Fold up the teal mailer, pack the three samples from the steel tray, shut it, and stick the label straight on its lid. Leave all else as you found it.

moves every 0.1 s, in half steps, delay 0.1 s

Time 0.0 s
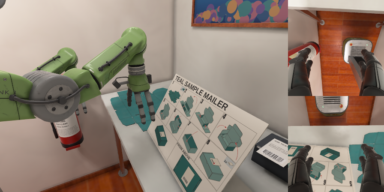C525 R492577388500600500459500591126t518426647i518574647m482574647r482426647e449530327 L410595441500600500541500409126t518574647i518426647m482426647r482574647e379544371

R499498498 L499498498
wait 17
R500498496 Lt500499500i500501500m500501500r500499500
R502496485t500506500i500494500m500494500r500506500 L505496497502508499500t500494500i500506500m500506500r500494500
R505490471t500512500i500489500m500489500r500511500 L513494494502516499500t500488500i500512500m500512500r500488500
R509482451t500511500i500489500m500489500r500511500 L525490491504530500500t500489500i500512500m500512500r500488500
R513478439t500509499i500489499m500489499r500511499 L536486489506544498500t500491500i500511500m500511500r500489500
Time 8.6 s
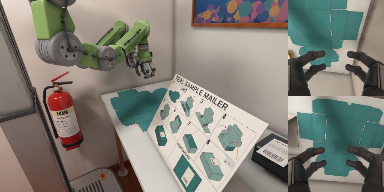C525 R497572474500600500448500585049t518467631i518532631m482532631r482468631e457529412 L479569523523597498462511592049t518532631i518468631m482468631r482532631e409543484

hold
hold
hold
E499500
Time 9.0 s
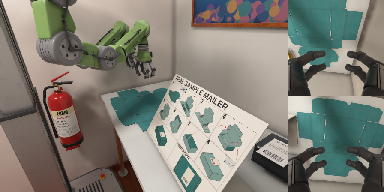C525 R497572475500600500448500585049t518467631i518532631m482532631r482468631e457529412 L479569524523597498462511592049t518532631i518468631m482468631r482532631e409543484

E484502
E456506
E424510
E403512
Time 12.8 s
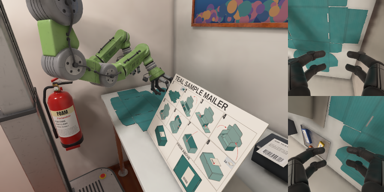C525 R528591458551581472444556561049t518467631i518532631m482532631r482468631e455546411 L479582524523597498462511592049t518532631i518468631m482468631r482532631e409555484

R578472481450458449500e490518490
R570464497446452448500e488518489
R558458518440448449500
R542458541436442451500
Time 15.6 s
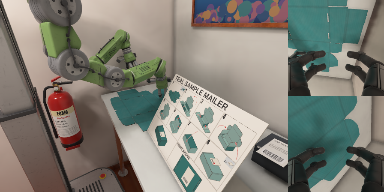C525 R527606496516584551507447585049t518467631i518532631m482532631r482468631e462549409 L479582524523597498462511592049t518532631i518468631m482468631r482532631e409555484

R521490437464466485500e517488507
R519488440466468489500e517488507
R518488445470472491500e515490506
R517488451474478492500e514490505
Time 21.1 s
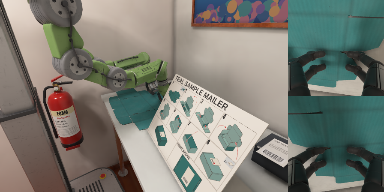C525 R527618475516597516465490593049t518467632i518532631m482532631r482468631e463550410 L510618520523597498465510593048t518532632i518468631m482468631r482532631e426555487

R456504472500508500500 L466504475500506500500
R459504472500508500500 L469504474497508501500t500501500
R460504470500508500500 L472502474497508501500
R459504467502508501500 L475502473498508499500
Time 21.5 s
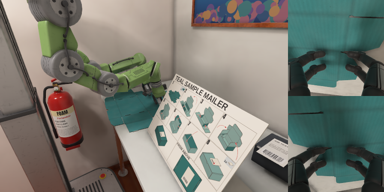C525 R518618470517597515470490595048t518468632i518532631m482532631r482468631e456552403 L503618516523597497469510595050t518533632i518468631m482468631r482532631e420558484

R461504466502508501500t500499500 L474502470500508500500
R464504463500506500500t500498500 L477502467500506500500t500499500
R473504462500506500500 L482502463499506502500
R479502459 L487502459497504501500
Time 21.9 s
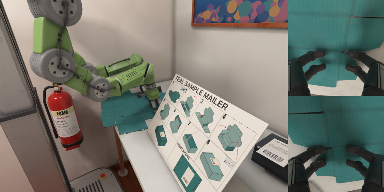C525 R511618463518597515475490596048t518469632i518532631m482532631r482468631e448554395 L499618510523597497475509596050t518534632i518468631m482468631r482532631e414561480

R488502458499504502500 L492502458498502499500
R497502459t500498501 L500502461
R504502462 L506502463t500499501
R509502465 L510502464
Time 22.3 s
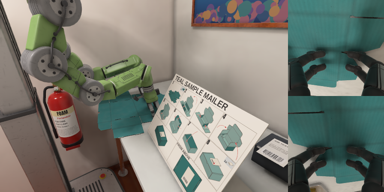C525 R508618454518597514478490597049t518468631i518532631m482532631r482468631e444554390 L497618502523597496477510597050t518533631i518468631m482468631r482532631e411562477

R511502466 L509502465
R509502470 L509504470t500498501
R507502476 L507504476
R503502485 L503502485
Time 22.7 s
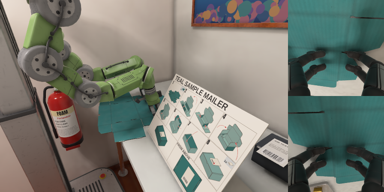C525 R511618448518597514478490597049t518468631i518532631m482532631r482468631e442555387 L499618495522597496477509597049t518533632i518468631m482468631r482532631e412562475

R500502493 L500502493
hold
R499502497 L499504497
R499500497t500501500i500497499m500497499r500503499
R502492497t500504499i500495499m500495499r500505499 L501502503
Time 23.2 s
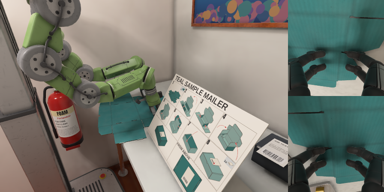C525 R511618446518597514478490597049t518468631i518532631m482532631r482468631e442555387 L500618494522597496477509597048t518532632i518468631m482468631r482532631e412562475

R507480497 L500498510t501500500
R510458500504504498500i500495500m500495500r500505500 L501488516
R512448503507512500500t500505500i500495500m500495500r500505500 L506474523499502502500
R510464510510520500500t500506500i500495500m500495500r500505500 L521464534499502509500t500501500
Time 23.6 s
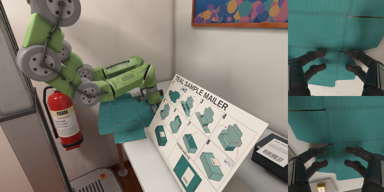C525 R513614446519597515479489597040t518471630i518528631m482528631r482472631e442554387 L500617495522597495477510597048t519532632i518468631m482468631r482532631e413562476

R510486514514526497500t500504500i500495500m500495500r500505500 L539464546499502516500t499501500
R510498517517530497500t500502500i500495500m500495500r500505500 L553472553500502522500
R510502517517532497500t500502500i500495500m500495500r500505500 L558484554499502523500
R509502516517532497500t500503500i500495500m500495500r500505500 L543490539499500519500
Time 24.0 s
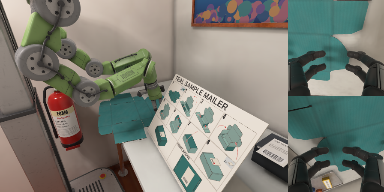C525 R515609449523595520497480598029t518477630i518522631m482522631r482478631e442553387 L508611505512599494477508597049t518533632i518468631m482468631r482532631e428554482

R507502515518530498500t500503500i500495500m500495500r500505500 L525492524499500512500
R506500516518530498500t500504500i500495500m500495500r500505500 L508494510
R506498516517530497500t500504500i500495500m500495500r500505500
R506498516517532497500t500504500i500495500m500495500r500505500 L497498498503500499500
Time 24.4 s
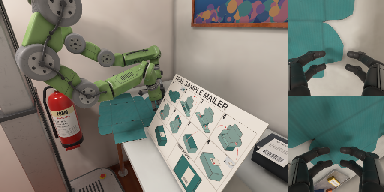C525 R518610453529592526519468593020t518480631i518516631m482516631r482484631e441554386 L515610511501600493477507597049t518533632i518468631m482468631r482532631e441543488

R507500515517532497500t500504500i500495500m500495500r500505500
R509502516517530497500t500504500i500495500m500495500r500505500 L500500500500500500500
R509502516517530497500t500504500i500495500m500495500r500505500
R509500516517532497500t500505500i500495500m500495500r500505500
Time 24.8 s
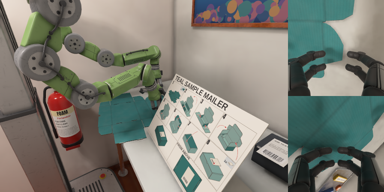C525 R520610456538588529539456581010t518485631i518510631m482510631r482490631e440555385 L514609511501600494477507597049t518533632i518468631m482468631r482532631e441543488

R508500517518532495500t500505500i500495500m500495500r500505500
R508500517518530495500t500505500
R508500517518530498500t500505500
R508500517518530498500t500505500
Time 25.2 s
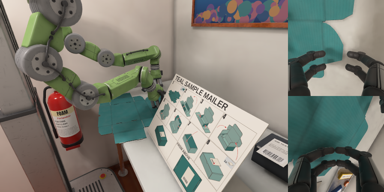C525 R523610460547583530555446564000t518491631i518505631m482507631r482493631e440555385 L514610511501600493477507597049t518533632i518468631m482468631r482532631e441543488

R508502517517530497500t500502498i500496498m500495497r500505497
R508500517514528497500t500502498i500495497m500494497r500506497
R507498515514526497500
R503500509511518498500
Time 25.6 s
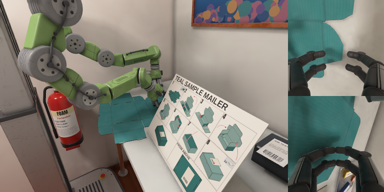C525 R525610464554579528567439543000t518492631i518505631m482506631r482494631e441556387 L514610511501600493477507597049t518533632i518468631m482468631r482532631e441543488

R501500506506510499500i500496498
R501498503503506499500m500495497r500505497
R500498500m500496497r500504497
Ri500497498
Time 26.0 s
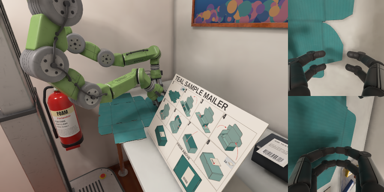C525 R526610466558577527570436532000t518492631i518505631m482506631r482494631e442557388 L514610511501600493477507597049t518533632i518468631m482468631r482532631e441543488

Rt500501499
hold
hold
Rm500497498r500503498
R497498501 L496498499
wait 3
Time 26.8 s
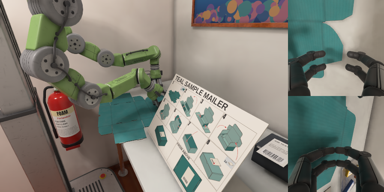C525 R526610466558577527570436532000t518492631i518505631m482506631r482494631e442557388 L514610511501600493477507597049t518533632i518468631m482468631r482532631e441544488

R498508499m500497498r500503498 L501510498
R499518497 L501522498
R499528497 L499532497
R499530497 L499536497
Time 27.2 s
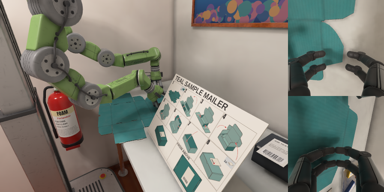C525 R526613466558577527570436532000t518492631i518505630m482506631r482494631e442557388 L515613511501600493477507597049t518533632i518468631m482468631r482532631e441543488

R499528497i500498498m500498498r500502498 L497534498
R496526495t500504497i500493495m500493495r500507495 L497524501
R498526496498500499500t500510493i500483487m500482487r500516488 L499514502
Rt500515489i500474479m500473479r500523481 L502506501
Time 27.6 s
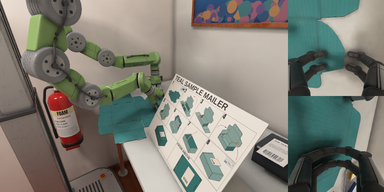C525 R526616466558577527570436532000t518494629i518505630m482508630r482496629e442558389 L514619510501600493477507597049t518533632i518468631m482468631r482532631e442543488

Rt500515488i500474478m500472478r500524480
Rt500515489i500474479m500472479
hold
Rr500524480 L503500495r500501500
L506502492r500501501
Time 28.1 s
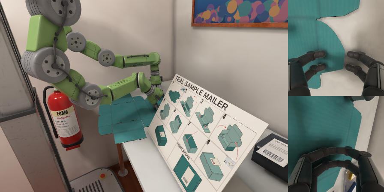C525 R526616465558577526570436533000t518495628i518505629m482507629r482497629e442558389 L514619511502600494477507597049t518533632i518468631m482468631r482532631e443543488

Ri500473479m500471479r500525480 L508502488498500499500
L507500486
L507502486497500501500
Rt500515488m500471478r500525479 L506502487
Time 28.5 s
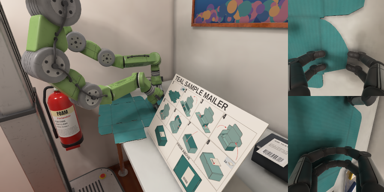C525 R526616465558577526570436533000t518495629i518505630m482507630r482497630e442558389 L515619509502600493477507597051t518534632i518468631m482468631r482534632e443543488

L505500489494500498500t500496500r500498500
Rr500525478 L504498491491502499500r500496499
L505494493491502499500t501493499
L505490493491500499500r500494499
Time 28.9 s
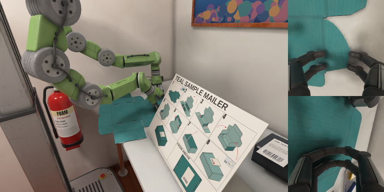C525 R526616466558577526570436533000t518495629i518505630m482507630r482497630e442558389 L515618508502599490477510597054t518537633i518468631m482468631r482536632e443542488

L504482491491500499500t500492498
L502480489492500497500t500491497r500493498
L506478485498500499500t500490496r500492498
L506478480508500503500t500489496r500492498
